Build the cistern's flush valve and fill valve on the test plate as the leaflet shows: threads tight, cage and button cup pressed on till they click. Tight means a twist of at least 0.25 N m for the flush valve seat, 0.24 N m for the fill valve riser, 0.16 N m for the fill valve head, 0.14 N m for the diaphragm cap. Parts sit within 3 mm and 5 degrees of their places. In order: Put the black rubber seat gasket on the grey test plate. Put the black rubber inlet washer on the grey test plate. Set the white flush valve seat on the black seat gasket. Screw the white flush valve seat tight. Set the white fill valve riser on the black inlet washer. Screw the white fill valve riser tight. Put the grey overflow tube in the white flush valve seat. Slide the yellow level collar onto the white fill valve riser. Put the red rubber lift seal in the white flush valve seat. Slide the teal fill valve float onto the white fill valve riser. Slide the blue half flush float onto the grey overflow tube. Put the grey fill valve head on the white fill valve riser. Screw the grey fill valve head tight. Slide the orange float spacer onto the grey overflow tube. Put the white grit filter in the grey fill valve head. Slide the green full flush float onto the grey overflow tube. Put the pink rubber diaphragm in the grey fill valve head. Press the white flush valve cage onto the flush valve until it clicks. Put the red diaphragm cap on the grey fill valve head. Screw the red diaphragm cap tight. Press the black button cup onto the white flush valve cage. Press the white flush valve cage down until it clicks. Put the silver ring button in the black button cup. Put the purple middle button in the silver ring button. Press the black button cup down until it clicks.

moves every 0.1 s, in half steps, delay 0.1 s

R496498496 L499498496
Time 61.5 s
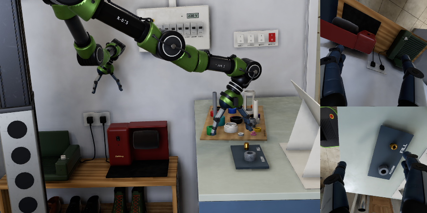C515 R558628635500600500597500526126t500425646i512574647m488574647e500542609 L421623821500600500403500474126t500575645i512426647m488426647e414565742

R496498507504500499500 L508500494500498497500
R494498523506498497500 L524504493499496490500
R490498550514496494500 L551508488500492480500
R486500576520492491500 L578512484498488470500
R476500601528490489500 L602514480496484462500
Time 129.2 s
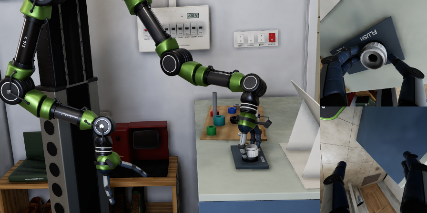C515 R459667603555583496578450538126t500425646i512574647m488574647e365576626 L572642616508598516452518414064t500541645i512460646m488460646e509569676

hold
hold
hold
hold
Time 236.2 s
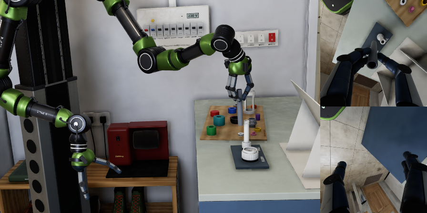C515 R435667614555583496578450538126t500425646i512574647m488574647e341576637 L569598631500600501592500539009t500515645i512487647m488490646e490562680

L532540380
L525552409497504500500
L517556443
L508546475
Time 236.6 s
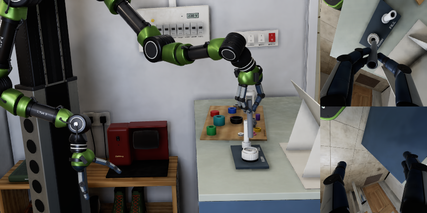C515 R435667614555583496578450538126t500425646i512574647m488574647e341576637 L573605614499600501593500536009t500515645i512487647m488490646e496550669

L504530493
hold
hold
hold
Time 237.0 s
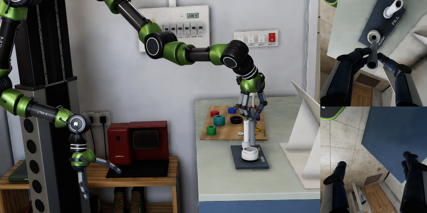C515 R435667615555583496578450538126t500425646i512574647m488574647e341576637 L574609613500600500593500536009t500515645i512487647m488490646e496549668

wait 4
L499498504
hold
hold
hold
L496506516500500503500
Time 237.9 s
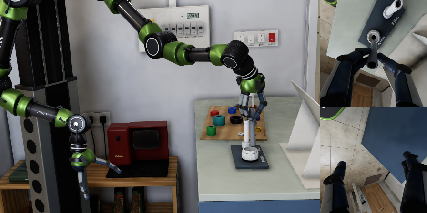C515 R435667614555583496578450538126t500425646i512574647m488574647e341576637 L574609613500600500593500536009t500515645i512487647m488490646e496549668

L493516524501500507500
L492526525
L494534517
L496536510500500503500
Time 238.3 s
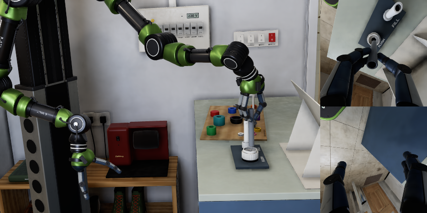C515 R435667614555583496578450538126t500425646i512574647m488574647e341576637 L573612616497600500593503536009t500515645i512487647m488490646e496550670

L497534506
L497538503
L497544503
L499542501
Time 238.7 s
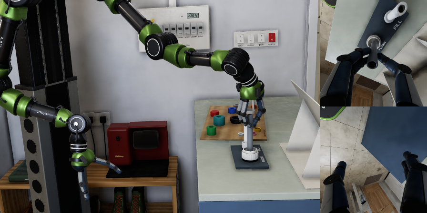C515 R435667614555583496578450538126t500425646i512574647m488574647e341576637 L573618617496600501593504536009t500515645i512487647m488490646e497549669

L499536501
L499522501
hold
hold
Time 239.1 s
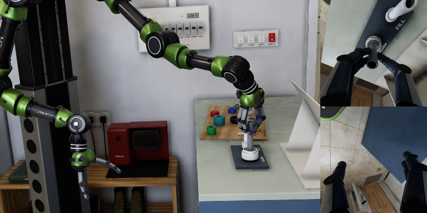C515 R435667614555583496578450538126t500425646i512574647m488574647e341576637 L573624616496600501593504536009t500515645i512487647m488490646e498548668

hold
hold
Lt500495499i500506498m500503499
Lt500501500i500501500m500501500
Lt500502500i500498500m500498500
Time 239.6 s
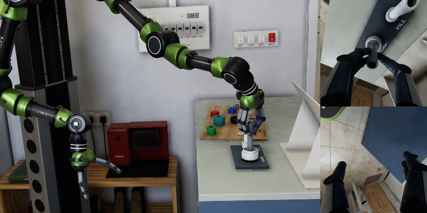C515 R435667614555583496578450538126t500425646i512574647m488574647e341576637 L573624616496600500593504536010t500515645i512486647m488489646e498548668

Lt500502500i500497500m500497500
Lt500503500i500496500m500496500
Lt500507500i500491500m500489500
Lt500512500i500487500m500484500
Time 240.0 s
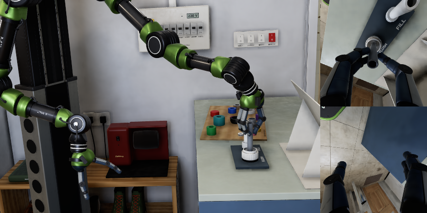C515 R435667614555583496578450538126t500425646i512574647m488574647e341576637 L573624616496600500593503536016t500519646i512483647m488486646e498548668

hold
hold
Lm500497500
Lm500499500
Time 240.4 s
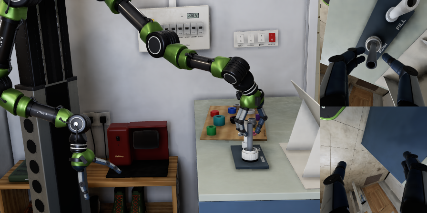C515 R435667614555583496578450538126t500425646i512574647m488574647e341576637 L573624616496600500593504536041t500530646i512471647m488472646e498548668

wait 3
L497490503
L497472503
L499450504
L499430507
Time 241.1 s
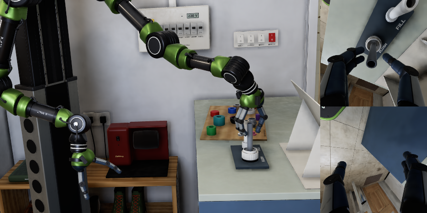C515 R435667614555583496578450538126t500425646i512574647m488574647e341576637 L573621617496600500593503536041t500530646i512471647m488471646e497549669

L506424525499502499500
L512430554
L523448588500504497500
L532470616500508497500
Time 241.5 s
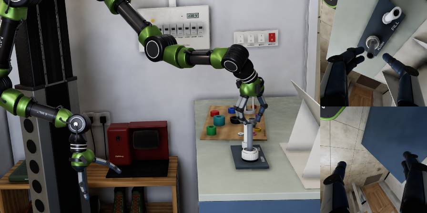C515 R435667614555583496578450538126t500425646i512574647m488574647e341576637 L575610623497600500594503535041t500530646i512471647m488471646e495555675

L539490634500512497500
L542504643501516499500
L542514645501518499500
L542522645500518497500
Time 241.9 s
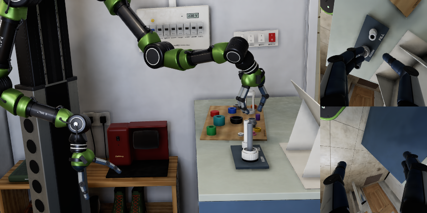C515 R435667615555583496578450538126t500425646i512574647m488574647e341576637 L580610641498600500596502529041t500530646i512471647m488471646e494563687

L542530643500518497500
L543534641500520497500
L543538641500520497500
L543544638500520497500
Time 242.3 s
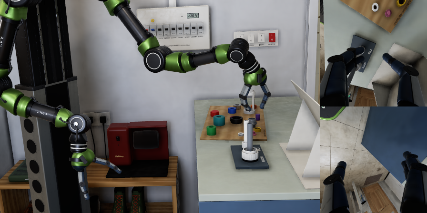C515 R435667615555583496578450538126t500425646i512574647m488574647e341576637 L587614663499600500598501519041t500530646i512471647m488471646e493568698

L542550637500518497500
L542558634500516497500
L540564624500514497500
L536572612500510500500
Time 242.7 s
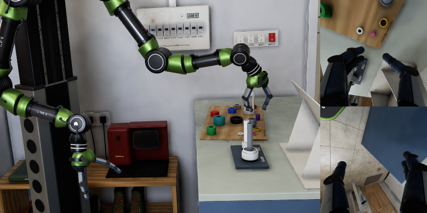C515 R435667615555583496578450538126t500425646i512574647m488574647e341576637 L595623684500600500600500509041t500530646i512471647m488471646e494569707

L527574586500508500500
L516568555
L506552528
hold
